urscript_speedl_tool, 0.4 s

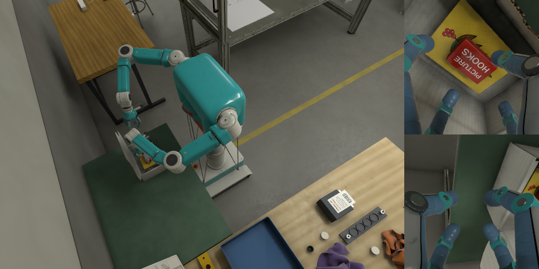R -548 1266 849, -1 97 -25, -9 -25 -96, 42, tips 0 -27 123, 27 0 123, 0 28 123, -28 0 123. L -468 1307 663, -1 100 0, 88 1 48, 52, tips 0 35 124, 56 0 123, 0 -30 123, -56 0 123. Base. Camera 1396, -8 86 51, 100 9 0

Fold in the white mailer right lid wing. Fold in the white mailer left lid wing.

speedl(in_tool([0.000, 0.037, -0.050, 0.04, 0.12, -0.70]), a=5) # right
rq_move(193) # right
set_thumb([0.000, 0.006, -0.001]) # right
set_index([-0.006, 0.000, -0.002]) # right
set_middle([0.000, -0.006, -0.001]) # right
set_ring([0.007, 0.000, -0.001]) # right
speedl(in_tool([-0.096, 0.021, -0.113, 0.09, 0.07, 0.93]), a=5) # left
rq_move(179) # left
set_thumb([0.000, -0.035, 0.000]) # left
set_index([-0.035, 0.000, 0.000]) # left
set_middle([0.000, 0.000, 0.000]) # left
set_ring([0.035, 0.000, 0.000]) # left
set_base([0.000, 0.000, 0.000])
